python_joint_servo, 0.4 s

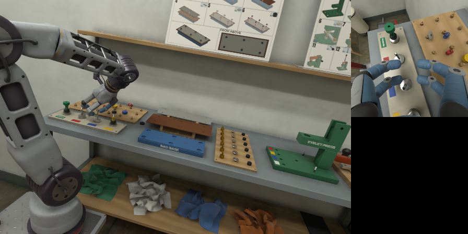R joints 25 -21 129 37 82 -18, 562 40 39, 16 59 -79, 97 -26 0, 29, tips 18 -23 131, 18 22 131, -18 22 130, -18 -23 130. Torso joints 52. Base. Camera -173 -417 379, 92 14 -36, 21 -97 15
arm.servo_j([0.436, -0.370, 2.244, 0.649, 1.435, -0.317])
arm.gripper.move(0.029)
arm.move_thumb(0.018, -0.023, 0.131)
arm.move_index(0.018, 0.022, 0.131)
arm.move_middle(-0.018, 0.022, 0.130)
arm.move_ring(-0.018, -0.023, 0.130)
torso.move(0.052)
base.move(0.000, 0.000, 0.000)

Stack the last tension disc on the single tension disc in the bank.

arm.servo_j([0.151, -0.068, 1.975, 0.582, 1.621, -0.606])
arm.move_middle(-0.018, 0.023, 0.129)
